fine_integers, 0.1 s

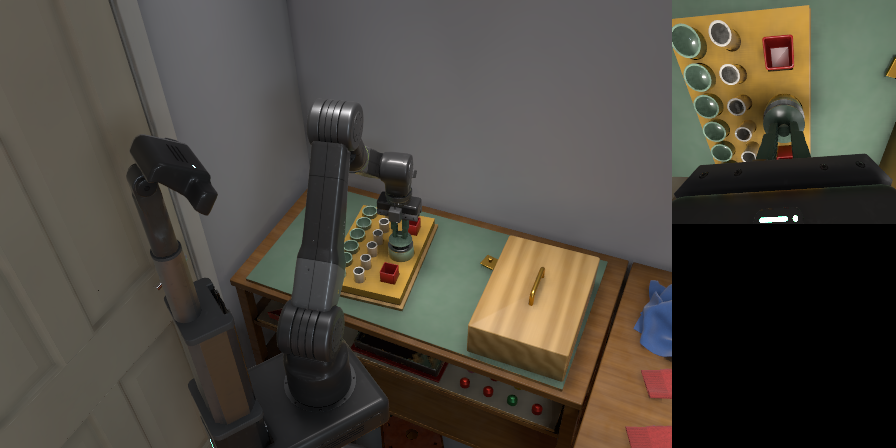R 473 299 128, 0 0 -100, 63 -77 0, 17. Base. Camera -276 -917 1445, 31 68 -66, 87 -49 -9
47321,29864,12825,-29560,-10569,-10,1665,0,0,0

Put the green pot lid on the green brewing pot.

47411,29961,11732,-29560,-10573,-6,996,4,-15,0
